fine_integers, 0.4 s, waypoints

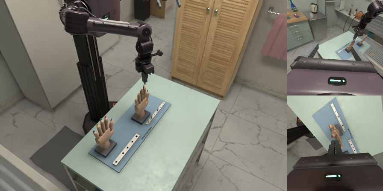R 496 -199 291, 0 1 -100, 89 -46 0, 2. L 416 218 518, 64 -65 -41, -69 -72 5, 110. Base. Camera 968 -987 1107, -36 60 -71, 86 52 0
49633,-19861,29141,-26782,-16344,-103,190,41588,21843,51794,21658,-8306,13717,11000,0,0,0

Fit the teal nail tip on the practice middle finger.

48706,-22001,28793,-22743,-21839,160,0,41590,21796,51797,21676,-8318,13710,11000,5,8,2
